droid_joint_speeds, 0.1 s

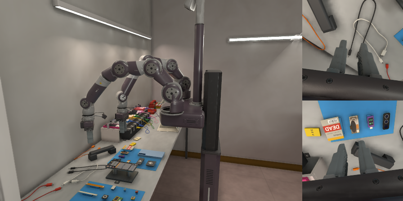R joints -38 38 30 80 0 32 37, 402 80 968, 0 0 -100, -2 100 0, 24. L joints 10 39 40 60 1 41 19, 522 269 965, 0 -1 -100, -49 87 -1, 25. Torso joints 828. Base. Camera -117 1183 1408, 28 -94 -20, -96 -28 -1

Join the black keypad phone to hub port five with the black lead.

[0.00, 0.02, -0.01, -0.02, 0.00, 0.02, 0.00, 0.74, 0.01, 0.02, -0.01, -0.02, 0.00, 0.01, -0.01, 0.74, 0.000, 0.000, 0.199, 0.00]
